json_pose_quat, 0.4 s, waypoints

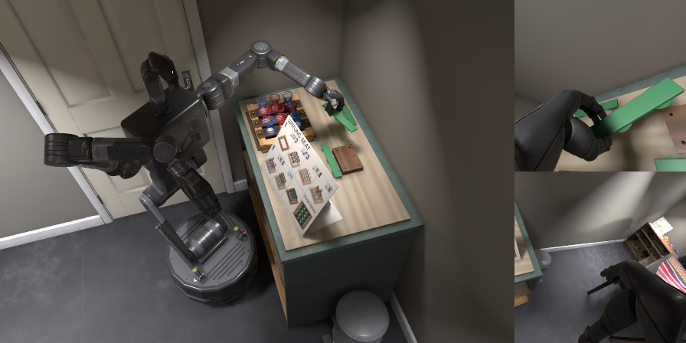R 398 -174 463, 0 0 -100, 100 0 0, 96, tips 15 -12 123, 21 106 124, 4 106 125, -13 107 122, -28 104 102. L 342 647 179, 1 -1 -100, -25 -97 0, 27, tips 15 -26 124, 24 -68 125, 6 -68 125, -10 -42 56, -22 -41 51. Base. Camera 1108 -592 1607, -45 42 -79, 75 66 -8
{"right": {"position": [0.398, -0.174, 0.463], "rotation": [0.001, -0.707, -0.707, 0.000], "gripper": 0.096, "thumb": [0.015, -0.012, 0.123], "index": [0.021, 0.106, 0.124], "middle": [0.004, 0.106, 0.125], "ring": [-0.013, 0.107, 0.122], "little": [-0.028, 0.104, 0.102]}, "left": {"position": [0.342, 0.647, 0.179], "rotation": [0.003, 0.992, -0.127, 0.004], "gripper": 0.027, "thumb": [0.015, -0.026, 0.124], "index": [0.024, -0.068, 0.125], "middle": [0.006, -0.068, 0.125], "ring": [-0.010, -0.042, 0.056], "little": [-0.022, -0.041, 0.051]}, "base": [0.000, 0.000, 0.000]}

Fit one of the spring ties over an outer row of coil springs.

{"left": {"position": [0.335, 0.644, 0.216], "rotation": [0.006, 0.927, -0.375, 0.008], "gripper": 0.012, "thumb": [0.017, -0.045, 0.118], "index": [0.023, -0.058, 0.122], "middle": [0.006, -0.059, 0.122], "little": [-0.021, -0.041, 0.052]}}
